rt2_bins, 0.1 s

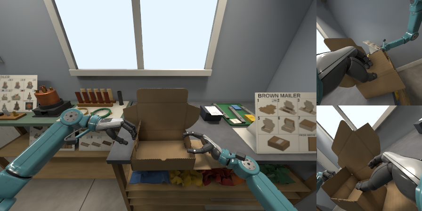R 555 -134 878, -2 100 -4, 99 2 12, 69, tips 23 7 125, 21 91 125, 8 91 125. L 537 122 921, -8 -57 -82, -23 81 -54, 25, tips 15 -26 125, 21 -67 125, 4 -67 126. Base. Head 0 29. Camera 214 1 1259, 88 0 -48, 0 -100 0

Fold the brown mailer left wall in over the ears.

0 128 128 128 128 128 128 56 128 128 128 128 128 128 128 128 128 132 124 121 148 119 119 184 128 128 128 128 128 128 128 128 128 128 128 128 128 128
